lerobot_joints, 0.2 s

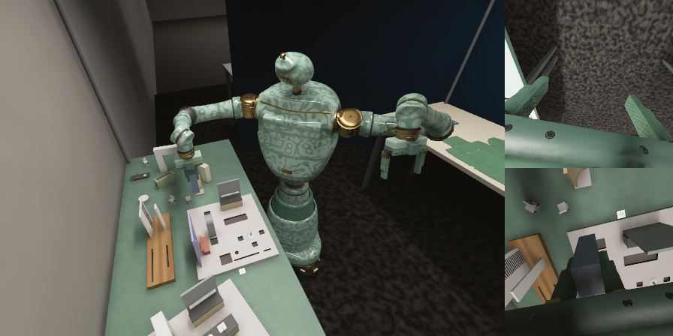R joints 92 57 -76 100 -135 124 134, 488 -317 214, 0 0 -100, -71 71 0, 29. L joints 66 97 -21 126 163 -149 129, 313 453 367, 20 16 -97, -60 80 1, 110. Torso joints 327. Base. Camera 1096 323 908, -69 -38 -62, -45 89 -5
{"right_j1.pos": 91.8, "right_j2.pos": 56.9, "right_j3.pos": -75.9, "right_j4.pos": 100.1, "right_j5.pos": -134.6, "right_j6.pos": 124.2, "right_j7.pos": 134.3, "right_grip.pos": 27, "left_j1.pos": 65.7, "left_j2.pos": 96.5, "left_j3.pos": -20.5, "left_j4.pos": 125.6, "left_j5.pos": 162.7, "left_j6.pos": -149.2, "left_j7.pos": 129.3, "left_grip.pos": 100, "t1.pos": 326.8, "forward.pos": 0.0, "left.pos": 0.0, "turn_left.pos": 0.0}

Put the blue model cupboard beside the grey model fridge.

{"right_j1.pos": 87.0, "right_j2.pos": 48.3, "right_j3.pos": -75.6, "right_j4.pos": 95.3, "right_j5.pos": -136.8, "right_j6.pos": 119.5, "right_j7.pos": 140.0, "right_grip.pos": 17, "left_j1.pos": 65.9, "left_j2.pos": 96.6, "left_j3.pos": -20.7, "left_j4.pos": 125.6, "left_j5.pos": 162.7, "left_j6.pos": -149.1, "left_j7.pos": 129.1, "left_grip.pos": 100, "t1.pos": 326.8, "forward.pos": -0.1, "left.pos": 0.0, "turn_left.pos": 0.0}
